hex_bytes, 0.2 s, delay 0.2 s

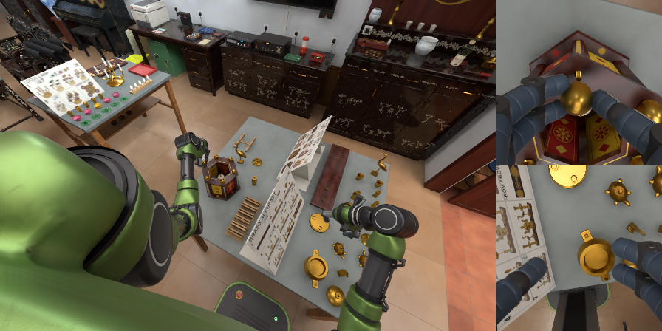R 315 674 245, 10 99 14, 84 0 -55, 53, tips 0 -36 145, 12 35 146, -12 34 146. L -234 814 639, 0 100 1, 36 -1 93, 16, tips 0 17 145, 12 -16 147, -12 -16 147. Base. Head 28 53. Camera 1820, 0 80 60, 100 0 0

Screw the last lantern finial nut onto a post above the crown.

80080080080080080093A80080080080080080080080080081A802834800800800FC7800800800800800800800800800800800800800800
